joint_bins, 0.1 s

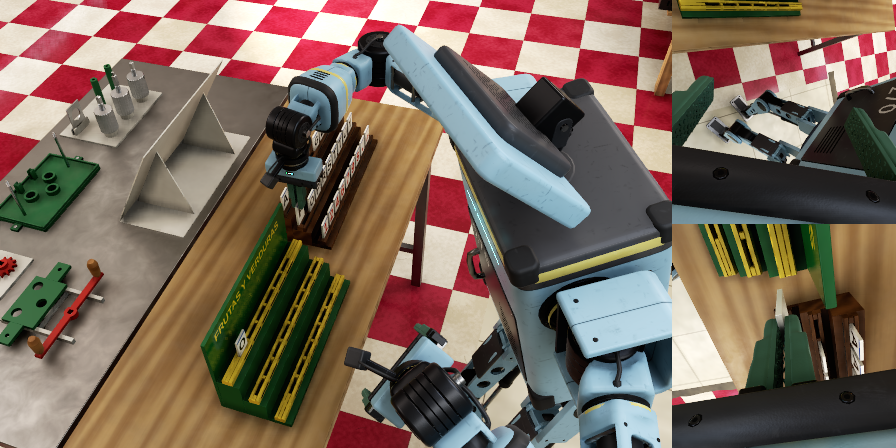R joints 103 66 -86 115 -90 93 -13, 414 -331 231, -1 0 -100, 89 -46 0, 4. L joints 95 76 -51 129 -50 75 -169, 320 211 414, 3 -70 -71, -74 -49 45, 110. Torso joints 488. Base. Camera 448 701 1253, -7 -68 -73, -99 16 -4

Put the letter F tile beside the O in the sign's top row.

126 111 127 119 126 127 136 0 127 128 127 128 128 128 128 255 129 128 128 128
